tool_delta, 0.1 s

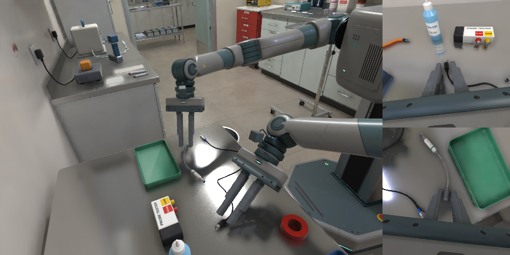R -61 491 644, -7 93 -36, -98 1 20, 24. L 48 494 343, -64 59 -50, -62 0 79, 24. Camera 519, -5 55 83, 100 8 0

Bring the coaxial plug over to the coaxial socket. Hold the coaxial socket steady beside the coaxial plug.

R501501512500500500500 L500500511500500500500
